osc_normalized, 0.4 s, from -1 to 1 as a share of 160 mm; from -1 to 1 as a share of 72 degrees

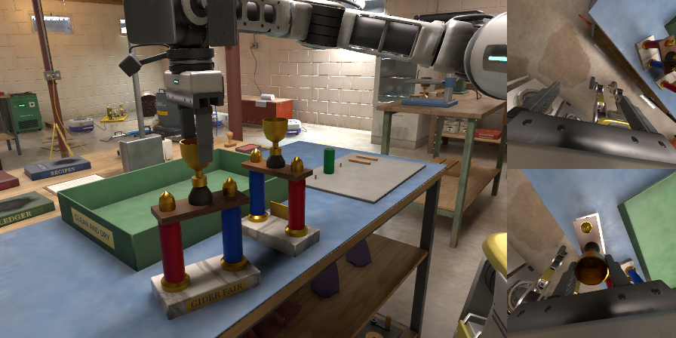R 514 -17 1101, 0 0 -100, 67 -74 0, 50. L 396 289 1262, 0 0 -100, 0 -100 0, 110. Base. Camera 316 516 1245, 19 -93 -30, -98 -19 -3

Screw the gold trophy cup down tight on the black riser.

[0.000, 0.000, 0.000, -0.001, 0.000, -0.261, 0.10, 0.000, 0.000, 0.000, 0.000, 0.000, 0.000, -1.00, 0.000, 0.000, 0.000]
